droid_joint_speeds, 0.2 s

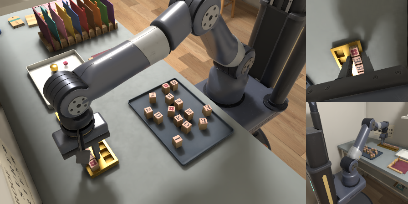R joints -6 48 45 0 86 -83, 643 66 828, 0 1 -100, 100 -1 0, 26. Torso joints 284. Base. Camera 706 423 1390, -39 -55 -74, -82 58 0

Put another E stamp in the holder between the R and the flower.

[0.00, 0.00, -0.03, 0.00, 0.04, 0.00, 0.69, 0.000, 0.000, 0.000, 0.00]
